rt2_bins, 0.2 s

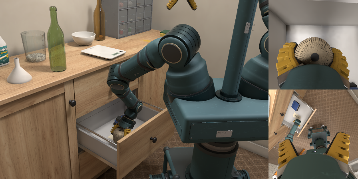R 554 42 750, 0 0 -100, 0 -100 0, 87. L 433 350 83, -32 46 -83, 81 58 1, 73. Camera -774 430 957, 89 -11 -43, -11 -99 4

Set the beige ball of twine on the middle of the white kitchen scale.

0 128 128 128 128 128 128 1 139 125 165 129 127 109 68
